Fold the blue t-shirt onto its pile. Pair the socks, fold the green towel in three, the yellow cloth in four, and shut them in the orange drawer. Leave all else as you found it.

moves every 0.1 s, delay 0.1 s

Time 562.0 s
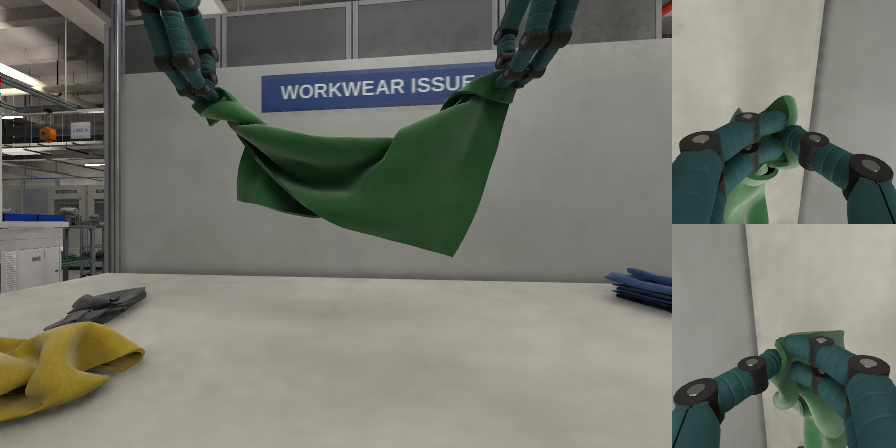C500 R552451328505577564495564423000t500492643i512507644m488509645e612434266 L450451336505576564506436576000t500507643i512494644m488493644e381432273 E505500

B501488500
B501490500
B501492500
B501494500
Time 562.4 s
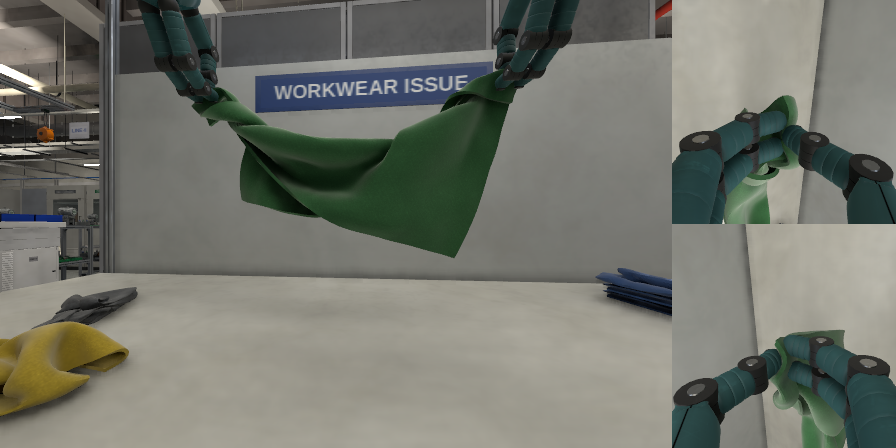C500 R552451328505577564495564423000t500492643i512507644m488509645e613434266 L450451336505576564506436576000t500507643i512494644m488493644e381432273 E505500

B500496500
hold
hold
hold
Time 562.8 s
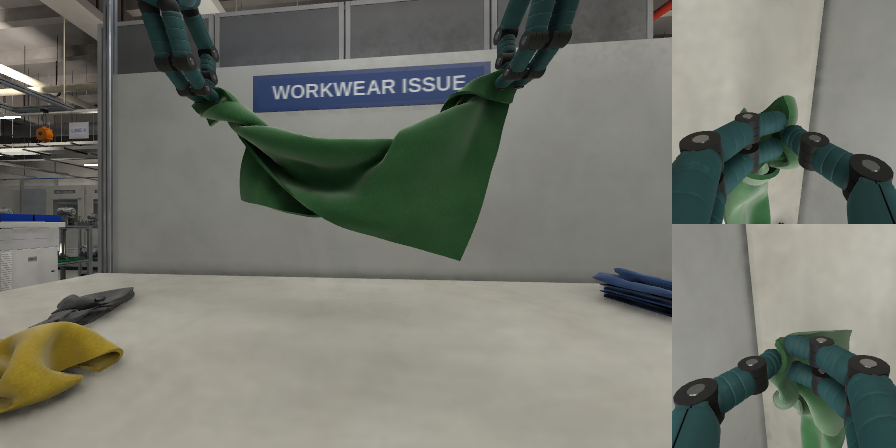C500 R552451328505577564495564423000t500492643i512507644m488509645e613434266 L450451336505576564506436576000t500507643i512494644m488493644e382432273 E505500

hold
hold
hold
hold
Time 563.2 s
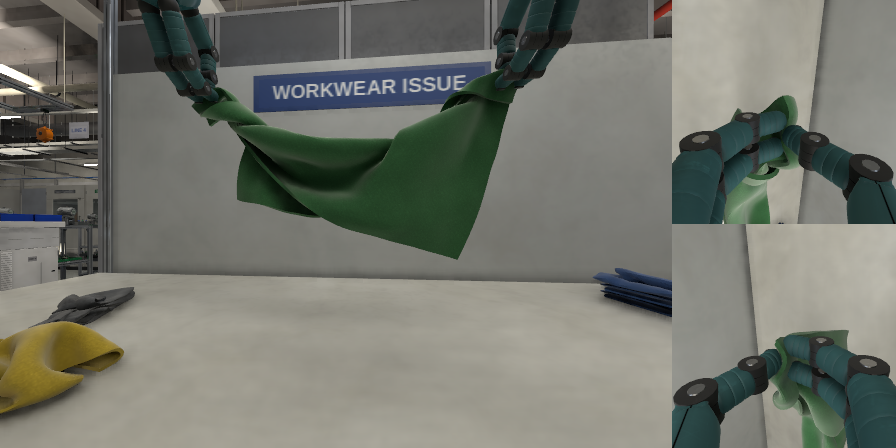C500 R552451328505577564495564423000t500492643i512507644m488509645e613434266 L450451336505576564506436576000t500507643i512494644m488493644e382432273 E505500

hold
E500501
E497516
E491544
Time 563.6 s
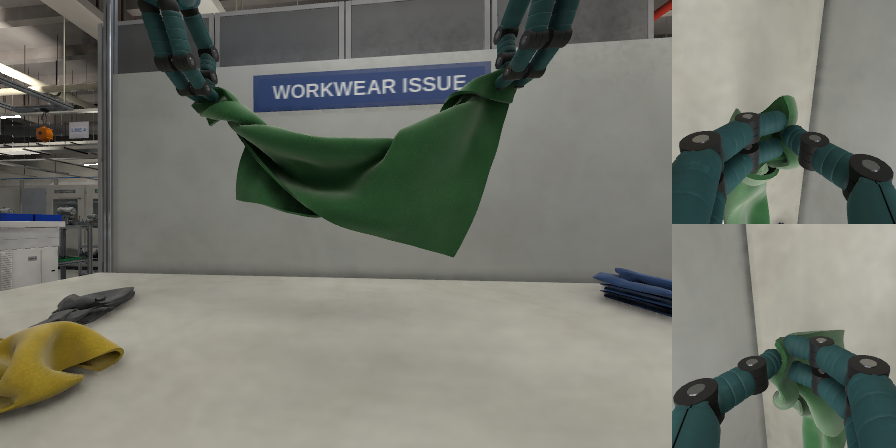C500 R552451328505577564495564423000t500492643i512507644m488509645e613434266 L450451336505576564506436576000t500507643i512494644m488493644e382432273 E505500

E485573
E483587
E484579
E490552
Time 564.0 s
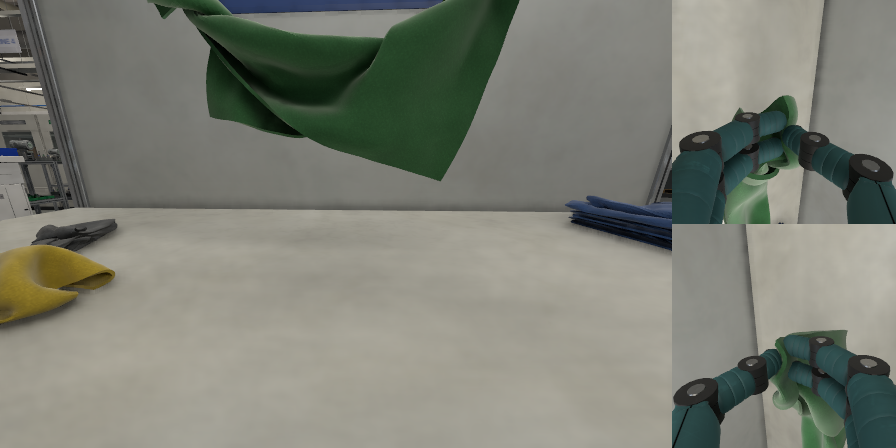C520 R545444331501577564500564423000t500492643i512507644m488509645e610427273 L443444332501576564501436576000t500507643i512494644m488493644e379425265 E501520

hold
hold
hold
hold
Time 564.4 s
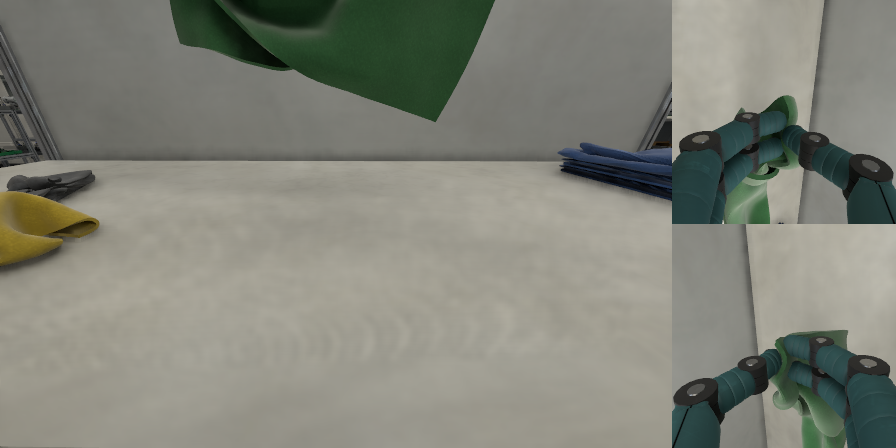C525 R543442332499577564502564423000t500492643i512507644m488509645e610425276 L441442331499576564500436576000t500507643i512494644m488493644e378423263 E500525

hold
hold
hold
hold
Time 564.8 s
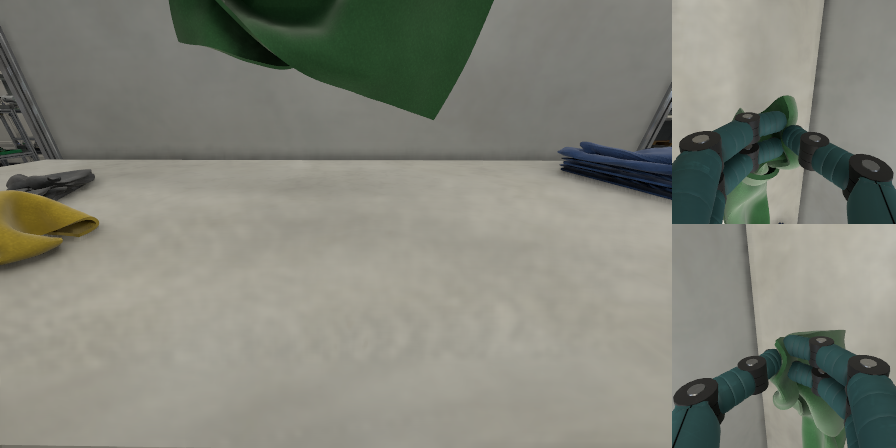C525 R543442332499577564502564423000t500492643i512507644m488509645e610425276 L441442331499576564500436576000t500507643i512494644m488493644e378423263 E500525

R501507489497500500500 L500507490497500500500
R503514478494500500500 L499514479494500500500
R504517476493500500500 L499517476493500500500
R503517478493501500500 L499517479493500500500
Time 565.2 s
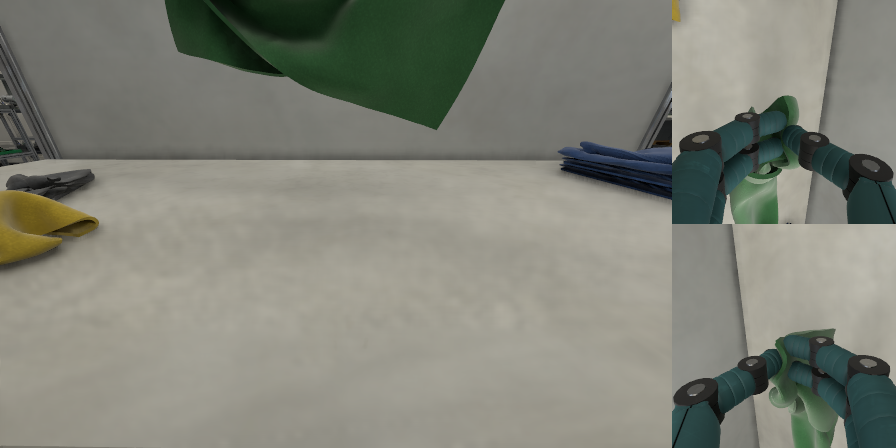C525 R544446326500580560502560420000t500492643i512507644m488509645e611426274 L441446325499580560500440580000t500507643i512494644m488493644e377423262 E500525

R503517482493501500500 L499517484493500500500
R503518485493500500500 L498518486493500500500
R504518487493500501500 L498518488493501500500
R504518490493501501500 L498518491493501500500
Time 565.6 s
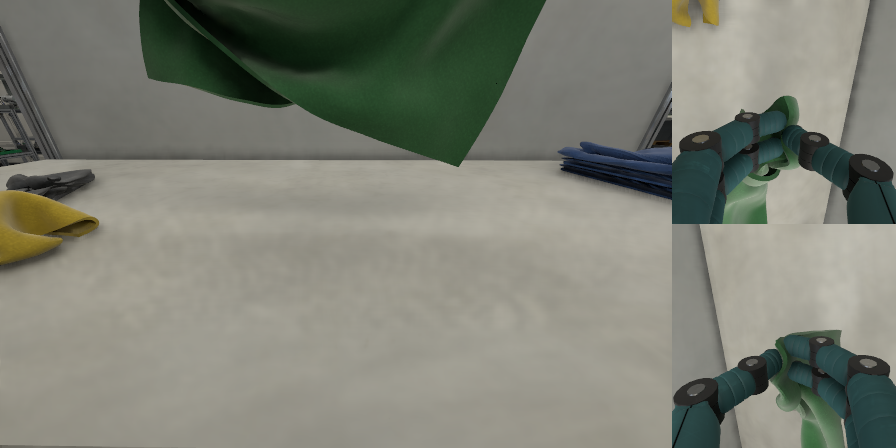C525 R546454318500586551501551414000t500492643i512507644m488509645e614428272 L440455318500586552500448586000t500507643i512493644m488493644e375425260 E500525

R503518494493501500500 L498518494492500500500
R503519497493500500500 L498519497492500500500
R503519500493500500500 L498519500493500500500
R504519503494500500500e502504500 L498519503494500500500
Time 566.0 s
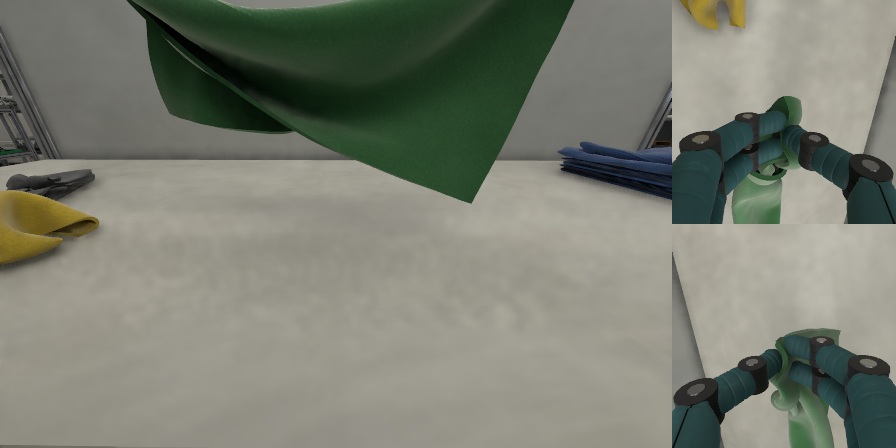C525 R547463316500591542500542409000t500492643i512507644m488510645e616430272 L440463315500591542500458591000t500507643i512493644m488493644e374427261 E500525

R504520506494500500500 L497519506495500500500
R504520508494500500500 L496520508495500500500
R503520510495500500500 L496521510494500500500e502503505
R503520511495500500500 L497520511494500500500
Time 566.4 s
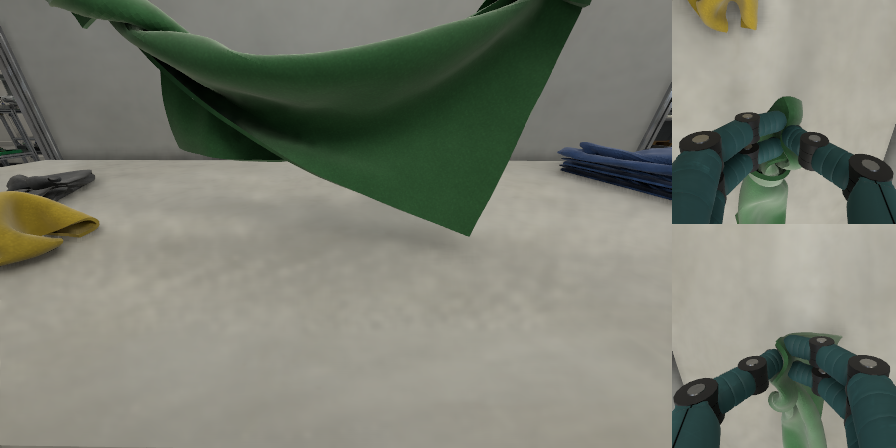C525 R549472318500594533500533406000t500492643i512507644m488510645e616433273 L438472318500594534500466594000t500507643i512493644m488493644e374429263 E500525

R503519511494500500500 L498518511495500500500
R502519512494500500500 L498519512495500500500
R501519512495500500500 L499519512495500500500
R500518512496500500500i500481490 L500518512495500500500
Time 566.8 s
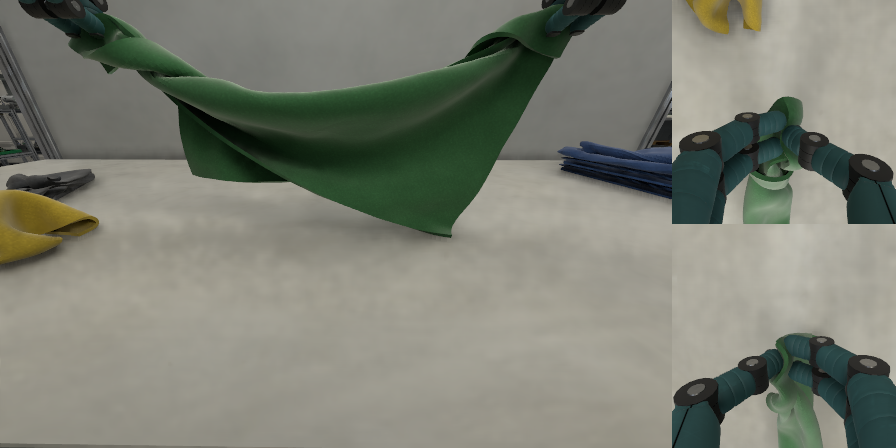C525 R550480323500597525500525403000t500492643i512507644m488510645e615437276 L437480323500597526500474597000t500507643i512493644m488493645e376431266 E500525

R501518513496500500500e494503508 L500518513495500500500
R500517514496500500500e493503509 L500518514496500500500
R500517515496500500500 L500517515496500500500
R500518516496500500500 L500517516496500500500
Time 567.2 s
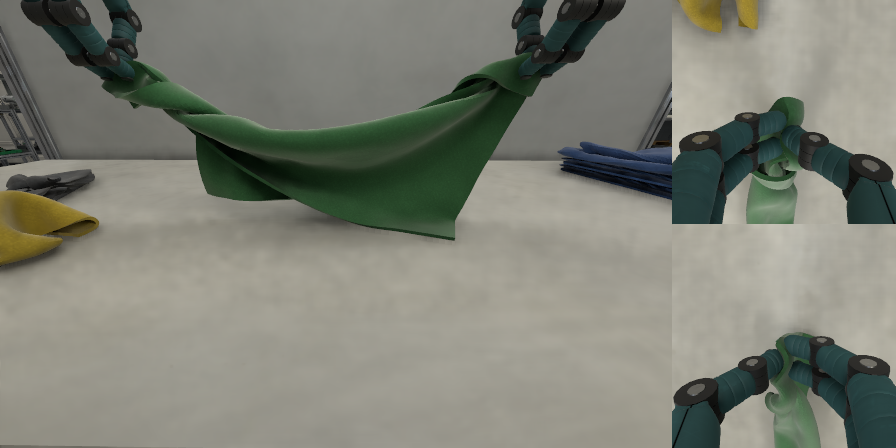C525 R550488329500598519500519402000t500492643i512507644m488510645e613439280 L437488329500598518500482598000t500507643i512493644m488493645e378433272 E500525

R501517517496500500500m500479489 L501517516496500500500
R500516516496500500500 L500516516496500501500
R500516516496500500500 L500516517496500501500
R500516517496500500500 L500516517496500500500
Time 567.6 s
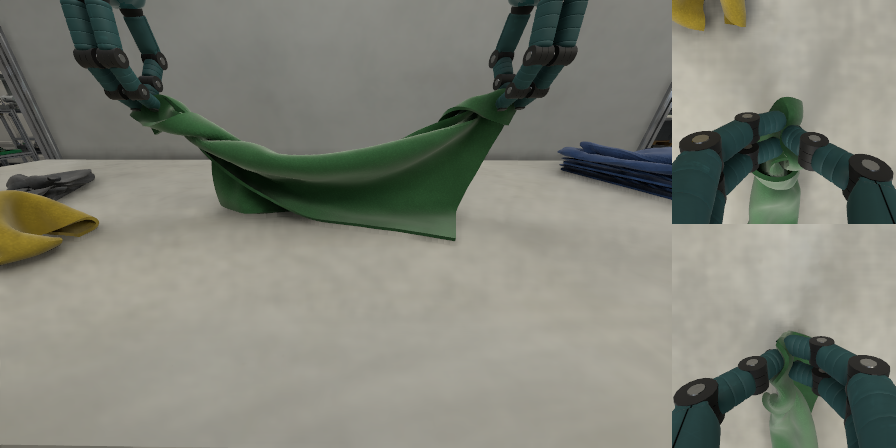C525 R550495336500599512500512401000t500492643i512507644m488510645e610443285 L437495336500599512500488599000t500507643i512493644m488493645e382436278 E500525

R501516517496500500500 L500517516495500500500
R501516516496500500500 L500516516496500500500
R500516516496500500500 L500516516497500500500
R500516516497500500500 L500516516497500500500
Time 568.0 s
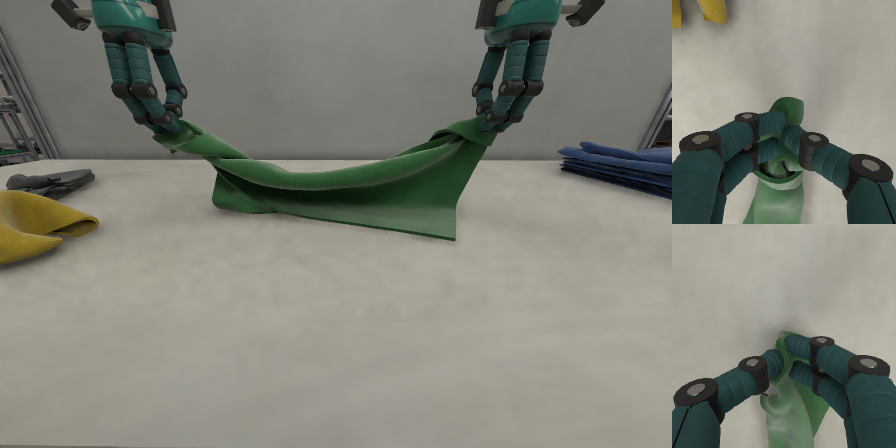C525 R550503343500600505500505400000t500492643i512507645m488510645e605447290 L437503343500600505500495600000t500507643i512493644m488492645e387440285 E500525

R500515516498500499500 L500516516497500500500e513505512
R500515515497500499500 L501515516497500500500
R500515515497500500500 L501515516498500500500
R500516516497500500500 L500517515497500500500
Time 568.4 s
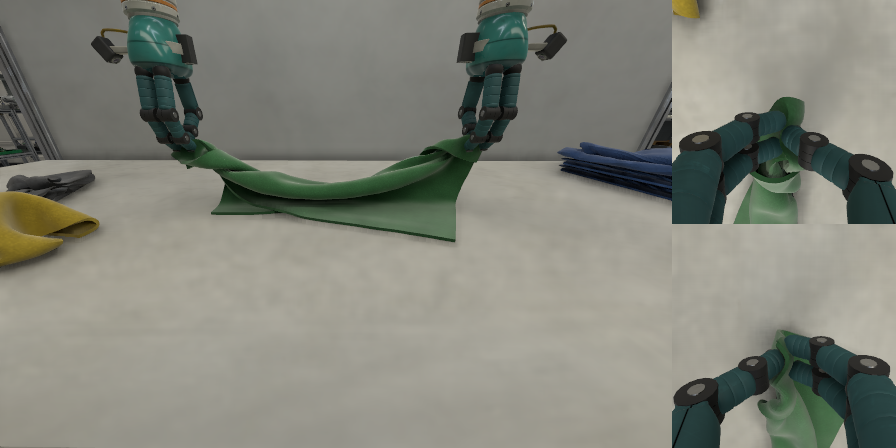C525 R550510350500600500500500400000t500492643i512508645m488510645e600452295 L437510350500600500500500600000t500507643i512493644m488492645e393443290 E500525

R500515516498500500500 L500515516497500500500
R500515516498500500500 L500515516498500500500t500476485
R501515516497500500500 L500515516498500500500
R500514516497500500500 L500514516497500500500
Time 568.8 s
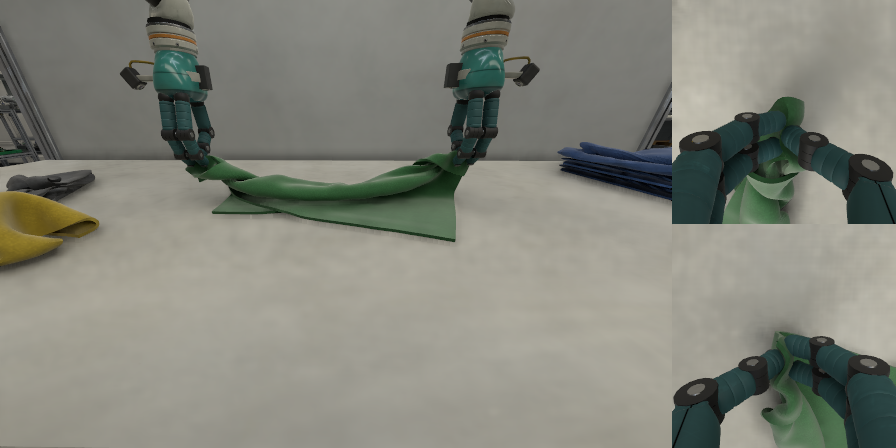C525 R550516357500600495500495400000t500493642i512508645m488510645e593456299 L437517357500600496500504600000t500507642i512493645m488492645e399448296 E500525

R500514516498500500500 L500515516497500501500m500520490
R501513515498500500500t500524485 L501514516498500501500
R501508509 L500508510
R500502503 L500502503500500500500i500519490
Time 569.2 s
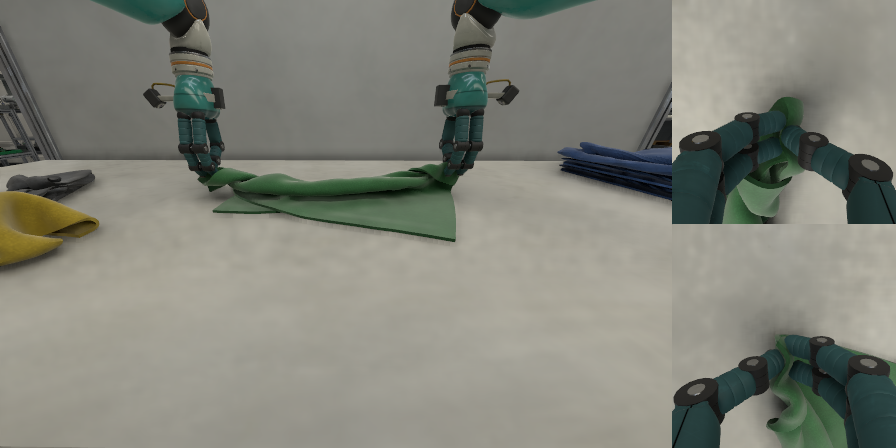C525 R550522364499600491500491400000t500493642i512508645m488510645e585460303 L437522364500600491500509600000t500507643i512493645m488492645e408454301 E500525

hold
hold
hold
hold
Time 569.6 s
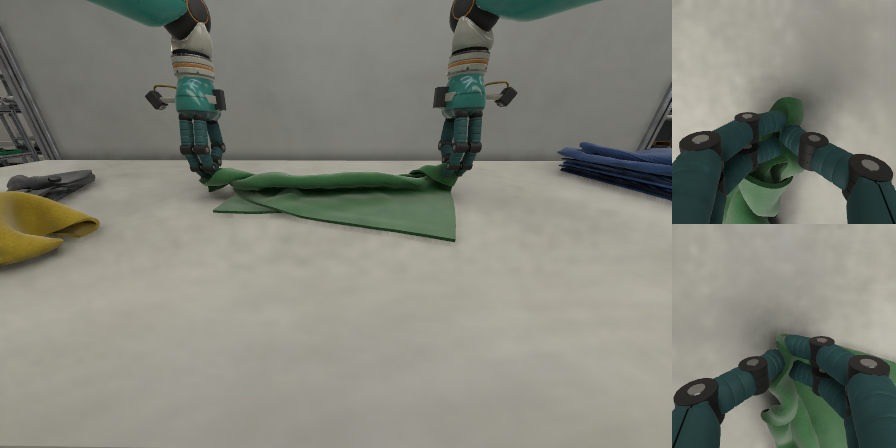C525 R550522364500600492500492400000t500493642i512508645m488510645e584461303 L437523364500600491500509600000t500507643i512493645m488492645e409455301 E500525

hold
hold
hold
hold
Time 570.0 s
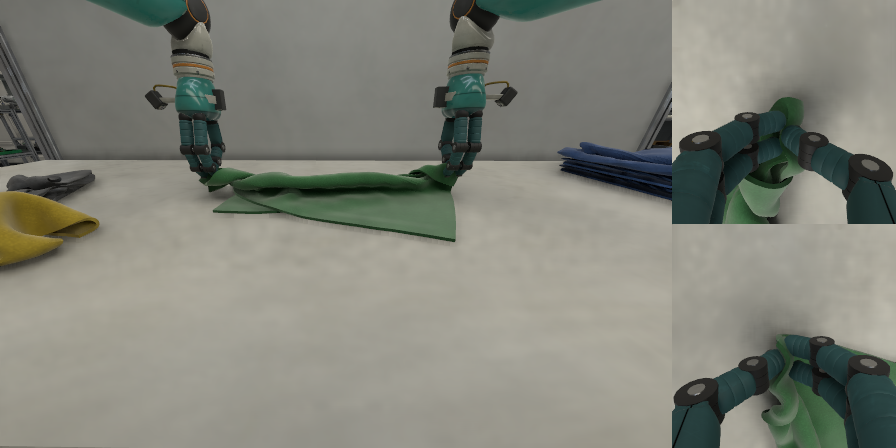C525 R550522364500600492500492400000t500493642i512508645m488510645e584461303 L437522364500600491500509600000t500507643i512493645m488492645e409455301 E500525

L498500500t500478487i500518491m500518491
L497500500t500481489i500515492m500516492
L497500500t500486493i500510495m500511495
L498500500501500500500t500500499i500499499m500500499
L498500500t500509503i500492502m500492502
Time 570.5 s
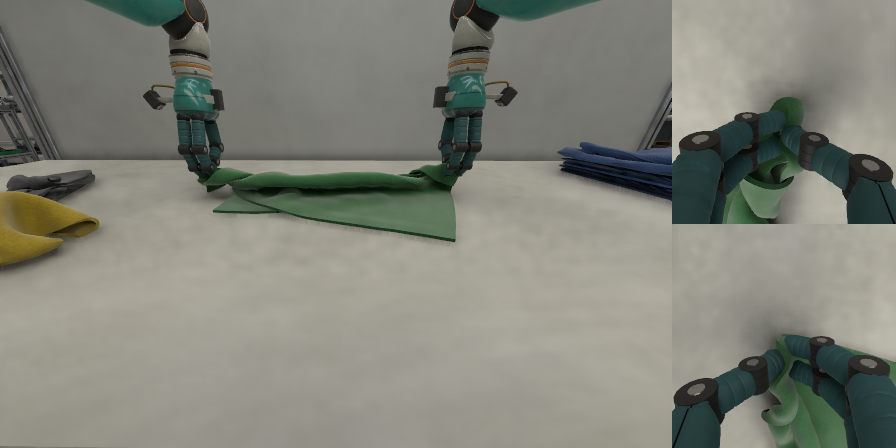C525 R550522364500600492500492400000t500493642i512508645m488510645e584461303 L436522364500600491500509600000t500507643i512493645m488492645e409455301 E500525

L498500500t500510503i500492502
L498500500t500514503i500489502m500489502
L498500500501500500500t500506501i500495501m500495501
L498500500t500506500i500494500m500494500
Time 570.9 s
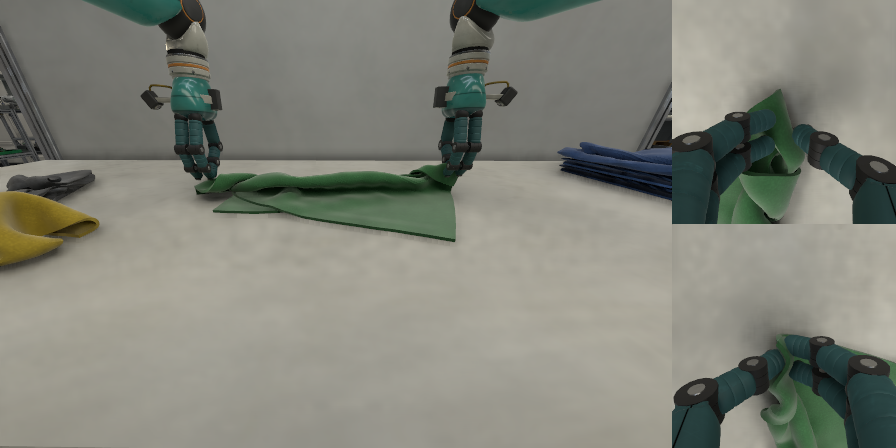C525 R550522364500600492500492400000t500493642i512508645m488510645e584461303 L435522364500600492500508600016t500517646i512484647m488484647e408455301 E500525

Lt500502500
L499499500t500505500i500494500m500494500
Lt500503500i500497500m500497500
L500499500501500500500t500506500i500494500m500494500
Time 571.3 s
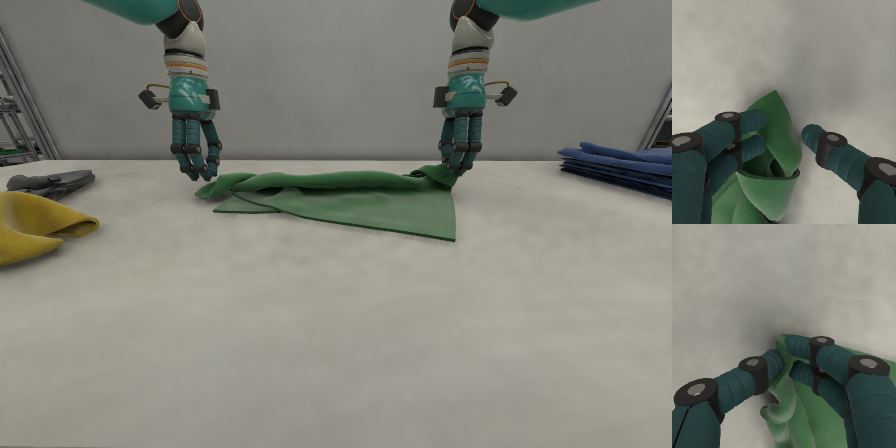C525 R550522364500600492500492400000t500493642i512508645m488510645e584461303 L435522364500600493500507600028t500523646i512478647m488478647e407454300 E500525

Lt500503500i500497500m500497500
Lt500506500i500494500m500494500
L500499500501501500500t500503500i500497500m500497500
L500495499501504500500t500504500i500496500m500496500
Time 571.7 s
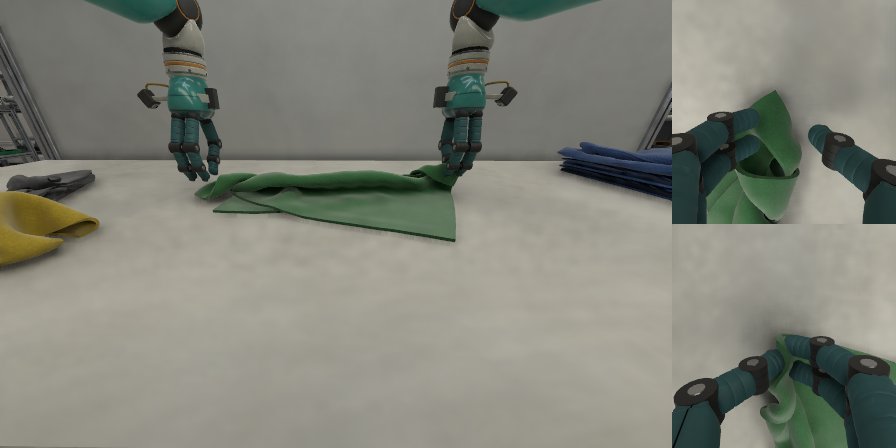C525 R550522364500600492500492400000t500493642i512508645m488510645e584461303 L435522364500600494500506600039t500528646i512473647m488473647e406454300 E500525

L500491498501507499500i500497500
R500500500 L500486496502508499500
L500481494502509500500t500502500i500498500m500498500
L501479492502509500500
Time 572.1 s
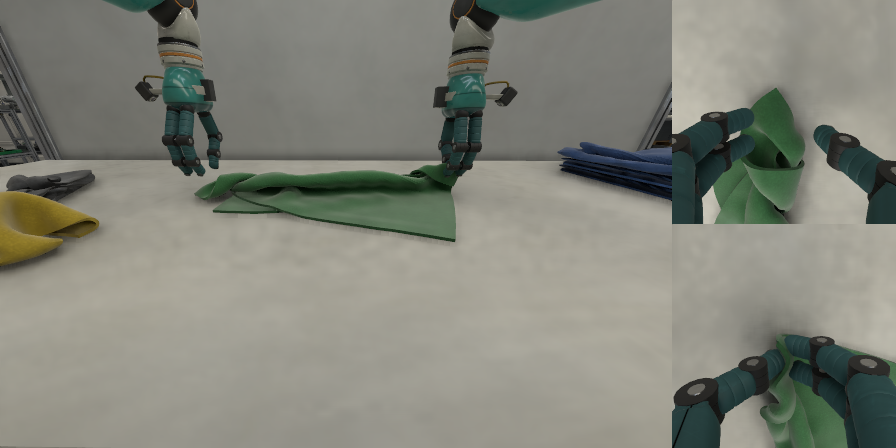C525 R550522364500600492500492400000t500493642i512508645m488510645e584461303 L435517363500600497510503599046t500532646i512469647m488469647e403450298 E500525

L502478491502508500500i500498500
L502482491501508500500
L503485490501509500500i500499500
L506490489500513499500
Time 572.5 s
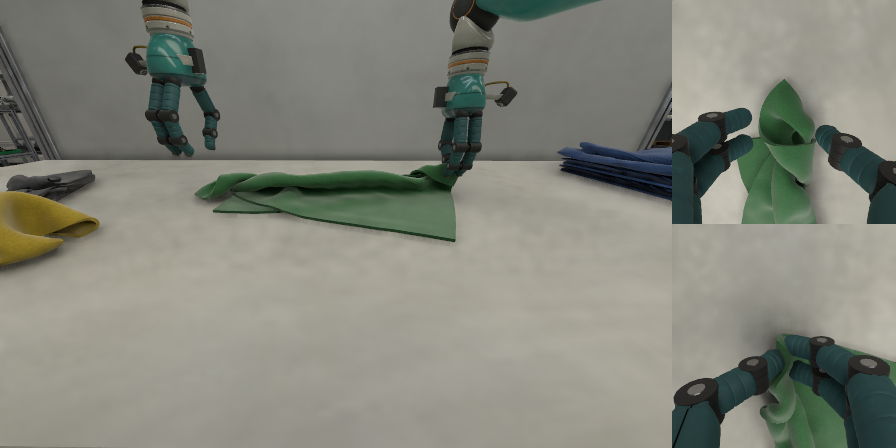C525 R550522364500600492500492400000t500493642i512508645m488510645e584461303 L436509359500600500523500597049t500533646i512467647m488468647e399446295 E500525

L511493489500516499500i500501500
L518495488500517500500
L525495487500518500500
L532495485500518500500
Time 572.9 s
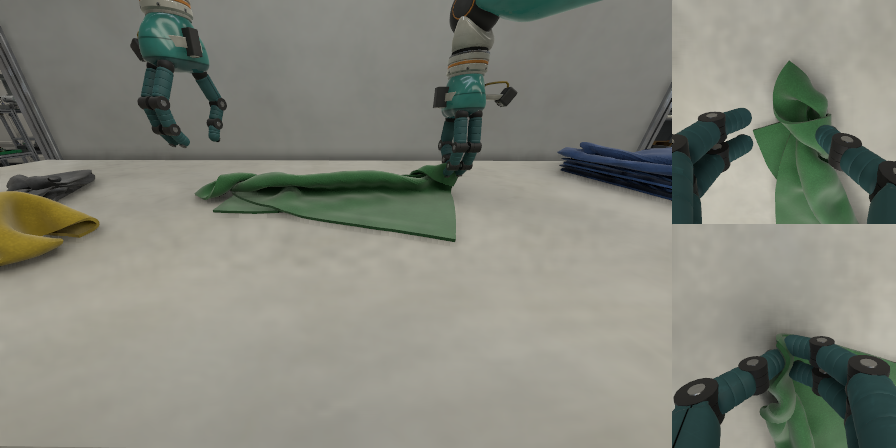C525 R550522364500600492500492400000t500493642i512508645m488510645e584461303 L442506354500600500546500589049t500533646i512468647m488468647e398444294 E500525

L536496484500518500500t500499500m500501500e512494506
L540496483499518500500e517495508
L543497483499517500500i500501500e520497510
L546498483500518500500e522498510
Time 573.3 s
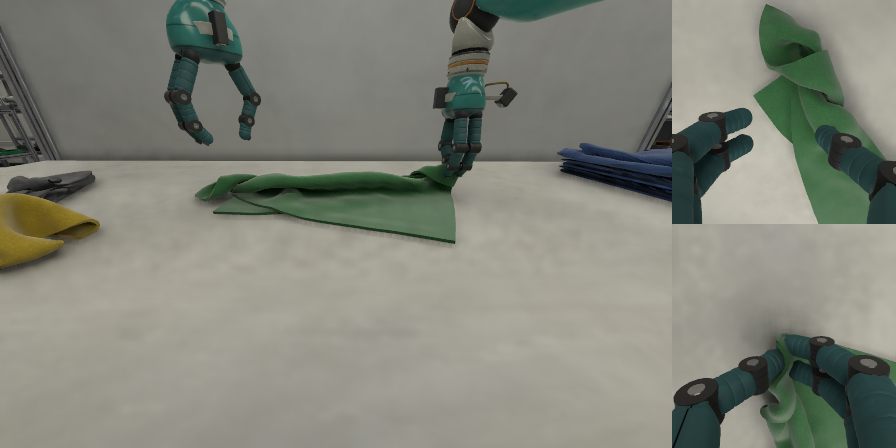C525 R550523364500600492500492400000t500493642i512508645m488510645e584461303 L456504348500600500566500575048t500533646i512468647m488468647e403443296 E500525

L546497483500518499500e525497510
L545498483500517499500e526498510
L544498484500518500500e528500509
L541499485500518500500e528500508
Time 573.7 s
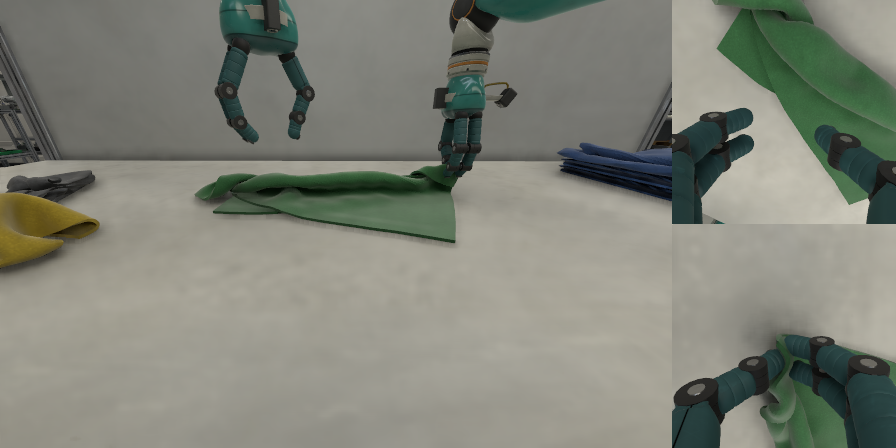C525 R550523364500600492500492400000t500493642i512508645m488510645e584461303 L476503341500600500584500555047t500533646i512468647m488469647e414442301 E500525

L538499486500517499500t500498499i500501499m500502499e527499507
L537501486500518499500t500499500i500501500m500501500
L537505486500518500500t500499500i500501500m500501500
L538509487500518500500
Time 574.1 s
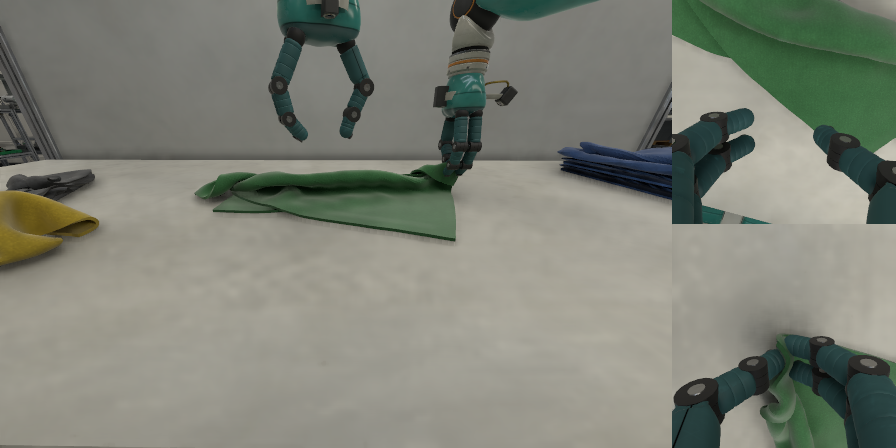C525 R550522364500600492500492400000t500493642i512508645m488510645e584461303 L495503334500600500597500526045t500532646i512469647m488470647e429442305 E500525

L540513487500518500500t500499500m500501500
L539516487500518499500i500501500
L537518487500518499500
L533519488500518500500
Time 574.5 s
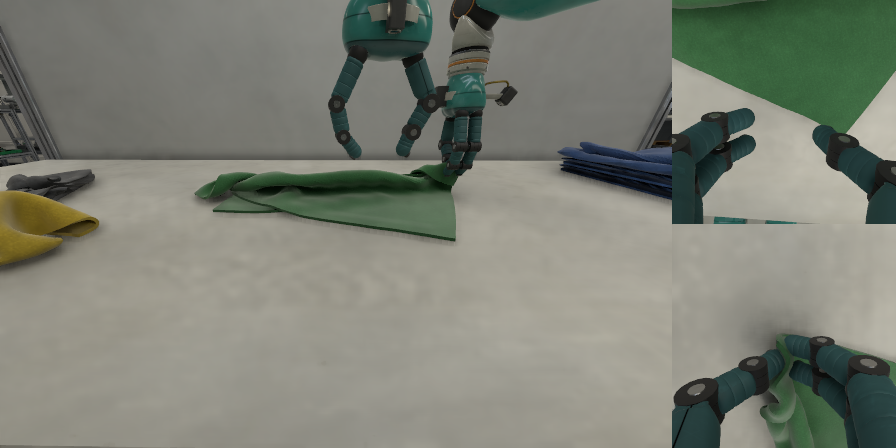C525 R550522364500600492500492400000t500493642i512508645m488510645e584461303 L513509328500600500600500498044t500531646i512470647m488470647e444447306 E500525

L529519490500518500500i500501500
L522518493500518499500
L515517495500517499500
L508515498501510500500
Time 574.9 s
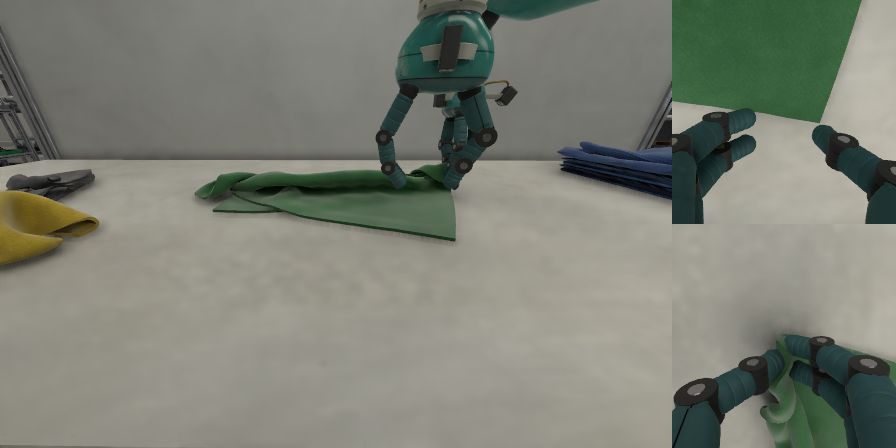C525 R550522364500600492500492400000t500493642i512508645m488510645e584461303 L523516325500600499597500474043t500531646i512471647m488470647e452451306 E500525

L505514499
L503513499
L502513499
L501513500
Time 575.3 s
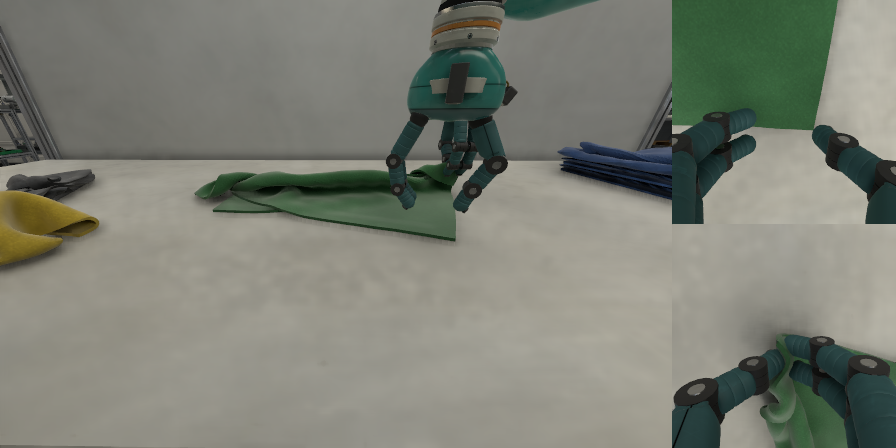C525 R550522364500600492500492400000t500493642i512508645m488510645e584461303 L526523324500600500594500466043t500531646i512471647m488470647e455455306 E500525

L501512500
L501507500
hold
hold
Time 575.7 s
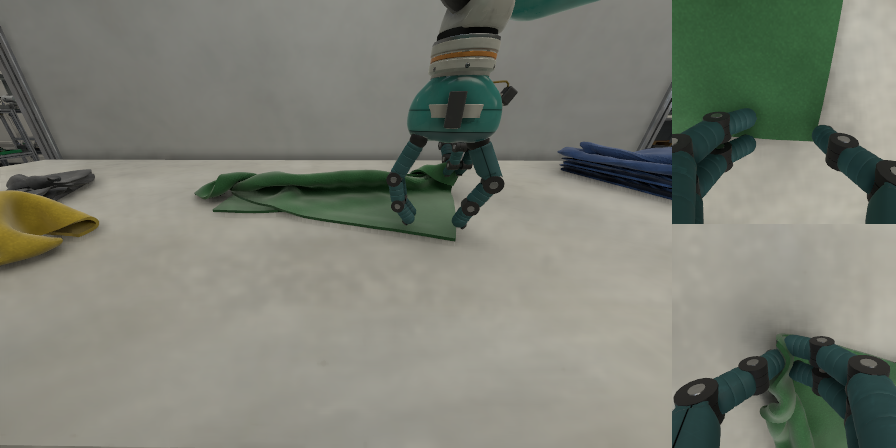C525 R550522364500600492500492400000t500493642i512508645m488510645e584461303 L527527324500600500594500466043t500531646i512471647m488470647e456458306 E500525

L499501504499501499500
L498503507
L499502505
L500500502
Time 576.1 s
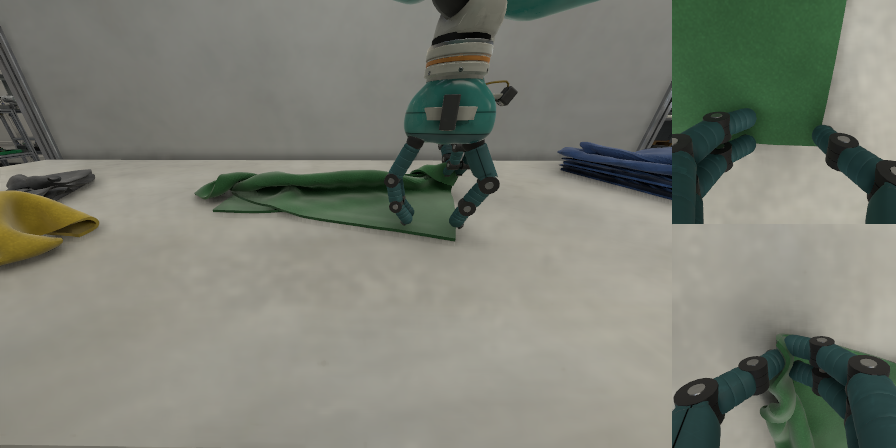C525 R550522364500600492500492400000t500493642i512508645m488510645e584461303 L526528326501600499594499465043t500531646i512471647m488470647e456459306 E500525

hold
hold
hold
L500502500
L500503500
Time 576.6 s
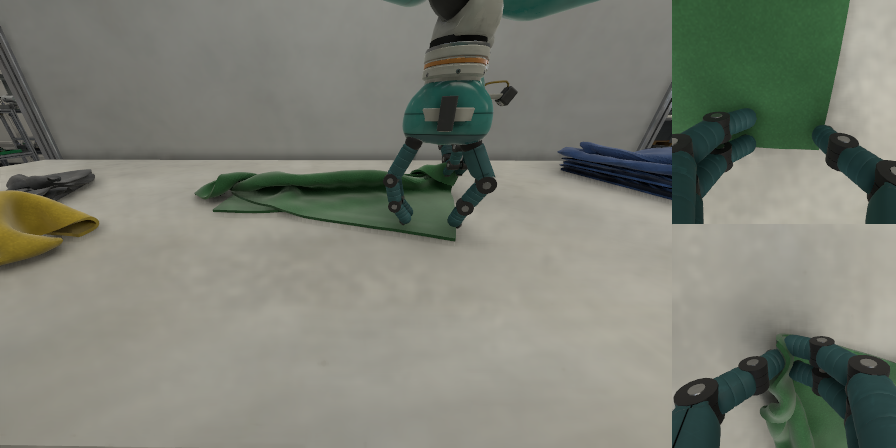C525 R550522364500600492500492400000t500493642i512508645m488510645e584461303 L526528326501600499594499465043t500531646i512471647m488470647e456459306 E500525

L500503500
L500503500
L500503500
L500503500
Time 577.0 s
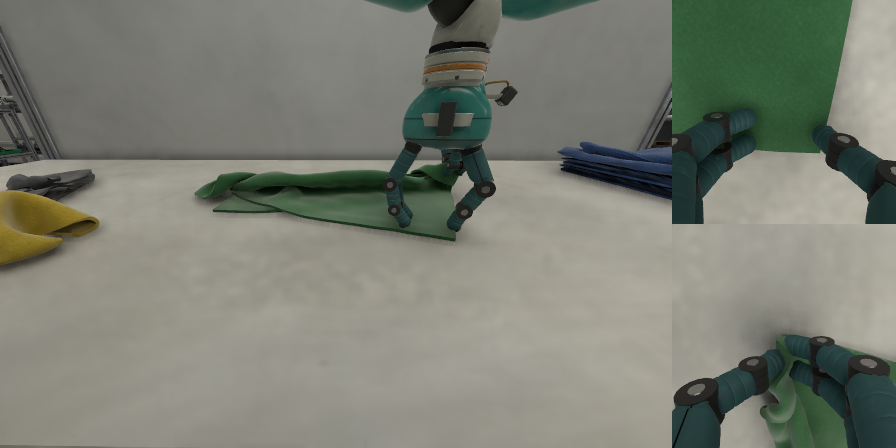C525 R550522364500600492500492400000t500493642i512508645m488510645e584461303 L526529326501600499594499465043t500531646i512471647m488470647e456459306 E500525

L500503500m500501500
L500503500
Lt500499500
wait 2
Lt500496499i500503499m500503499
Lt500489497i500508498m500508498
Lt500484495i500512497m500513497
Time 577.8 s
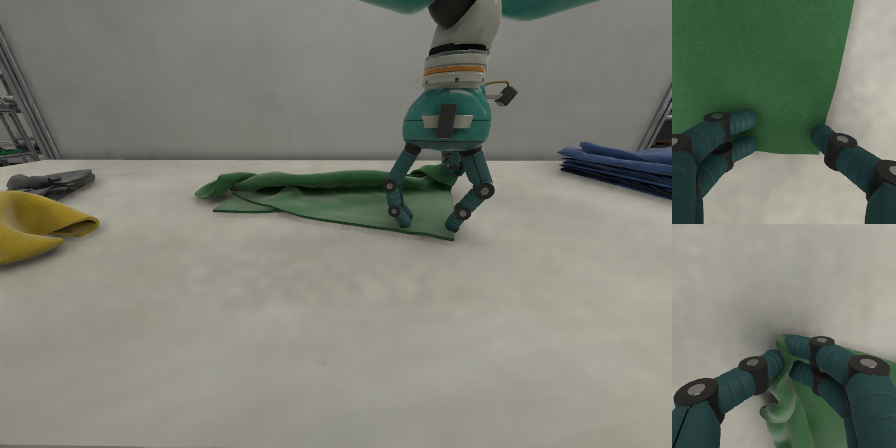C525 R550522364500600492500492400000t500493642i512508645m488510645e584461303 L526530326500600500594500465039t500528645i512473646m488472646e456460306 E500525

Lt500486496i500511498m500511498
L500502499t500494499i500506500
L500502499t500500502m500502501
L500502500t500503502i500500501
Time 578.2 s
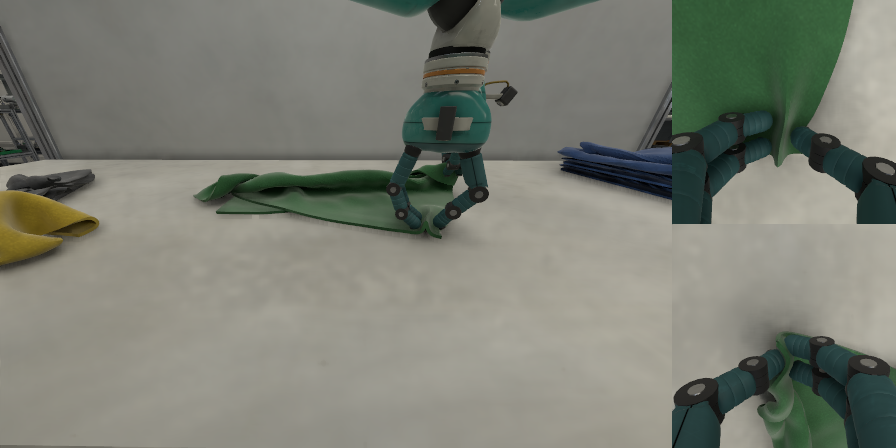C525 R550522364500600492500492400000t500493642i512508645m488510645e584461303 L526530326500600500594499465014t500514642i512484644m488484644e456460306 E500525

L500503500t500503502i500499502m500499502
Lt500503502
Li500498502
Lt500502501m500498501
L500503500t500505501i500495501m500495501
Lt500507501i500493501m500493501
Lt500507501i500492501m500493501
Lt500506501i500492502m500493502
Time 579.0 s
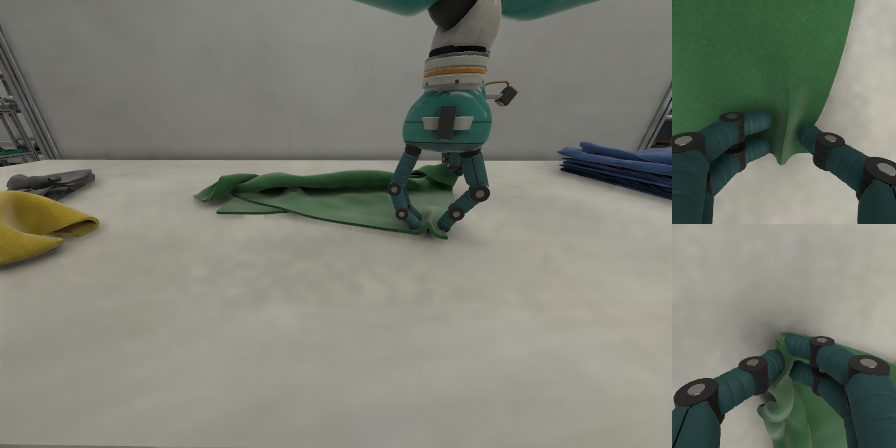C525 R550522364500600492500492400000t500493642i512508645m488510645e584461303 L527530326501600500594499465021t500520645i512482645m488482645e456460306 E500525

L499503500t500505501i500493502m500493502
Lt500498500i500499501m500499501
Lt500492498i500504499m500504499
L499503500t500487496i500508498m500508498
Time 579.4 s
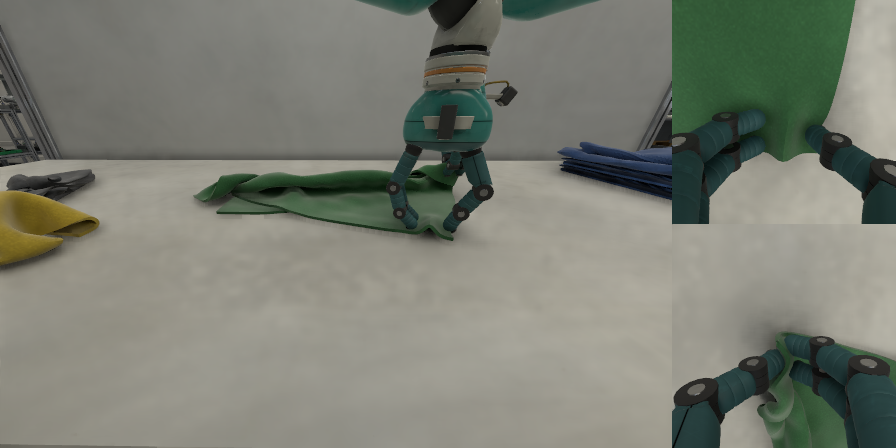C525 R550522364500600492500492400000t500493642i512508645m488510645e584461303 L527530326501600500594499465030t500525645i512478646m488478646e456460306 E500525

Lt500487496i500509498m500509498
L500502500t500487495i500511497m500511497
L500502500t500492498i500508499
L500502500t500499501i500503500m500503500
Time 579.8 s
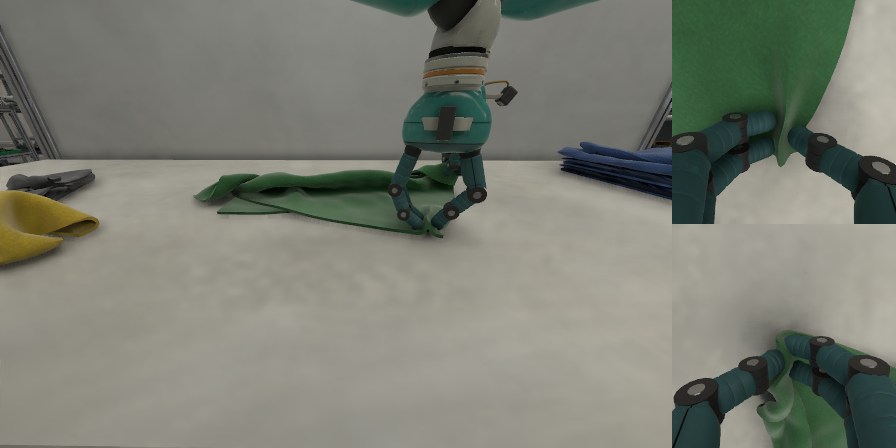C525 R550522364500600492500492400000t500493642i512508645m488510645e584461303 L526530326500600500594499465005t500510641i512487643m488488644e456460306 E500525

L500502500t500502503i500500502m500499502
Lt500503503i500499502
L500503500t500504502i500498502m500498502
Lt500503502
Lt500503502
hold
Lt500505502i500496502m500496502
L500503500t500507502i500494502m500494502
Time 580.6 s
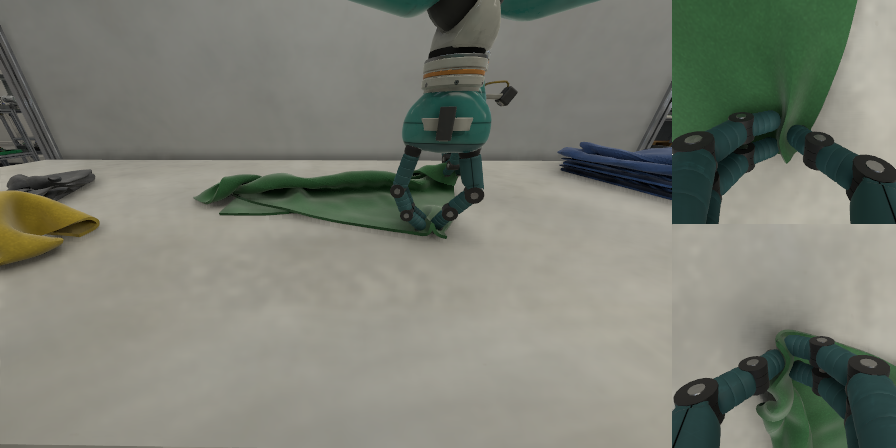C525 R550522364500600492500492400000t500493642i512508645m488510645e584461303 L526530326501600500594499465005t500511644i512489645m488489645e456460306 E500525

Lt500507502i500494502m500493502
Lt500507501i500493502m500493502
Lt500506501i500493502m500493502
L499503500t500499500i500499501m500499501
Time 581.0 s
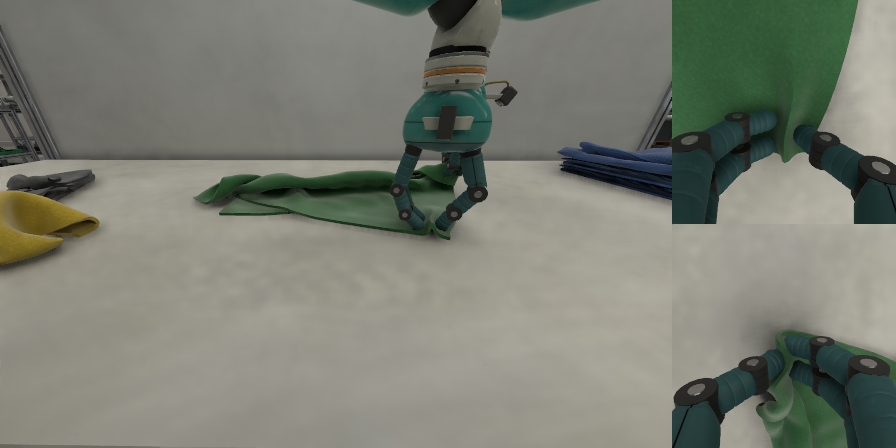C525 R550522364500600492500492400000t500493642i512508645m488510645e584461303 L527530326501600500594499465014t500517645i512486645m488486646e456460306 E500525

Lt500492498i500504499m500504499
Lt500486495i500509497m500509497
Lt500485493i500511496m500511496
Lt500486493i500511496m500511496
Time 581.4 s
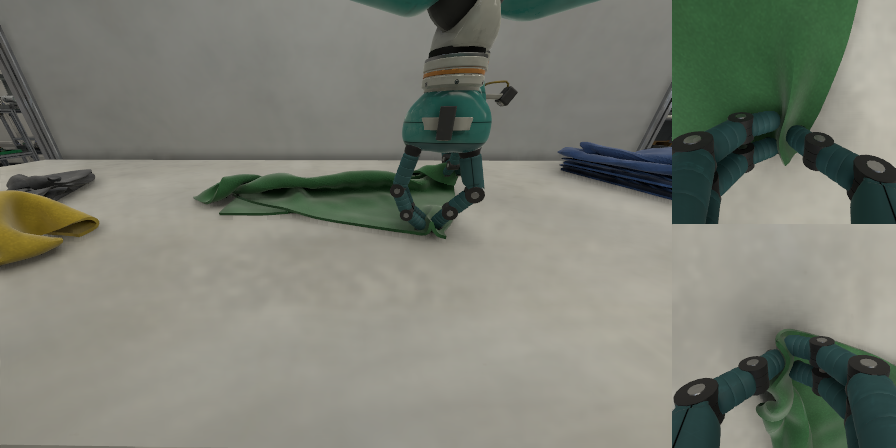C525 R550522364500600492500492400000t500493642i512508645m488510645e584461303 L526530326501600500594499465001t500509642i512490644m488490644e456460306 E500525

Lt500489495i500509497
L500502500t500490496i500508498m500507498
Lt500491496i500507498
L500503500t500492497i500506498m500506498
Lt500494498i500505499m500504499
Lt500488494i500510496m500509496
Lt500485492i500512495m500512495
Lt500478487i500518492m500517492
Lt500477486i500519491m500518491
L500502500t500477486m500518491
Li500519491m500519491
L500503500
hold
Lt500476485
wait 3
R500498500 L499498499
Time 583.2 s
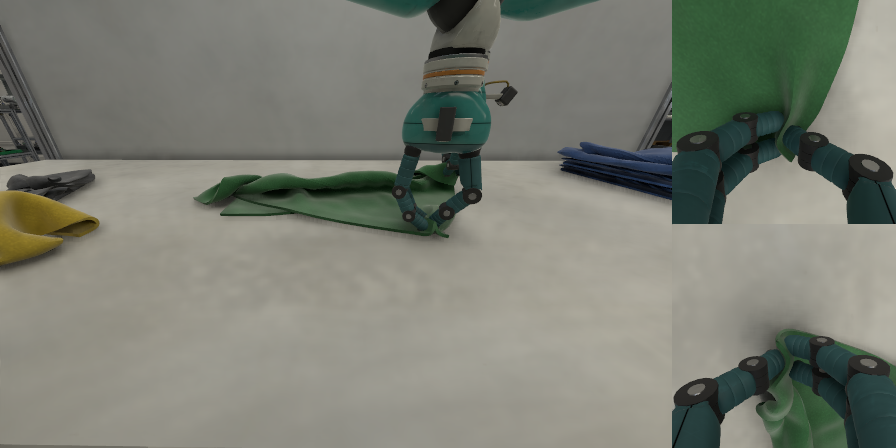C525 R550522364500600492500492400000t500493642i512508645m488510645e584461303 L526530326501600500594499465000t500507642i512492644m488493644e456460306 E500525

R500496500e499495501 L499493498500501500500
R499494500501500499500e500493500 L498490498500502500500
R499493500e501495499 L497487499500503500500i500519490
R499492499e501496499 L497486499
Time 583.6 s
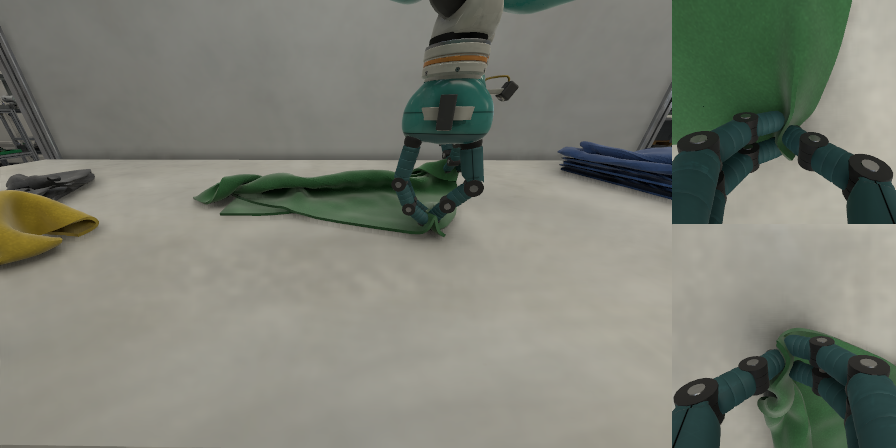C525 R550520364501600492500492400000t500493642i512508645m488510645e584459303 L526527325500600500593499463000t500507642i512492644m488493644e455458306 E500525

R499491499e501494498 L497486498500502500500
R498490499501500500500 L495485499500502501500
R498490499 L494485499500502501500
R498488499501500500500 L495484499500502500500
